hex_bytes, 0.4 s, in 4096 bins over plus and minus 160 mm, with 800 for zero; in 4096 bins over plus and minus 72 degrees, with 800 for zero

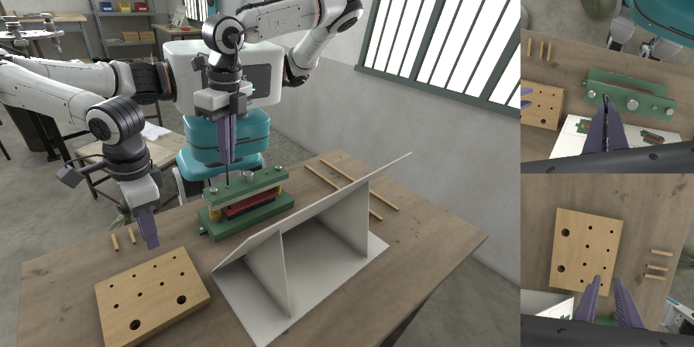R -211 431 371, -1 100 0, -59 0 81, 25. L -65 331 531, 0 100 0, 57 1 82, 4. Base. Camera 539, 2 58 82, 100 -4 0

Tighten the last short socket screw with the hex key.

800800800800800800CD38097D88008007FDAB0FFF800800800
